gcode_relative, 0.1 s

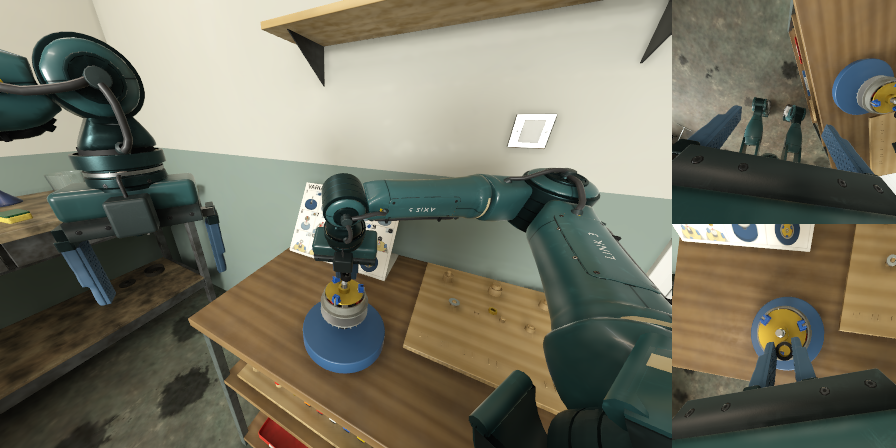R 437 -261 215, 32 -25 -91, -62 -79 0, 21. L 416 24 332, 0 0 -100, 0 -100 0, 110. Base. Head -30 25. Camera 109 -46 511, 78 -45 -42, -50 -87 0

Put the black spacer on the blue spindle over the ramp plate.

T1 G91 G1 X0.0 Y0.0 Z0.0 A0.1 B0.0 C0.2 S12.2
